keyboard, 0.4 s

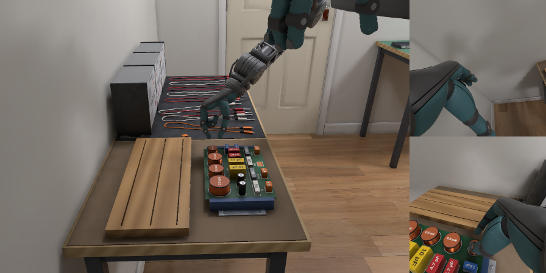R 22 428 854, -2 86 -51, -100 -2 -1, 8, tips 15 30 124, 15 63 125, 6 43 74, -10 40 66. L 118 55 339, 0 100 0, 90 0 43, 96, tips 15 12 123, 21 -106 124, 4 -106 125, -13 -107 122. Base. Camera 514, 0 45 89, 100 1 0

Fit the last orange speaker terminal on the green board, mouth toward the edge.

R> a23 w34 k3 e16 j1 x1
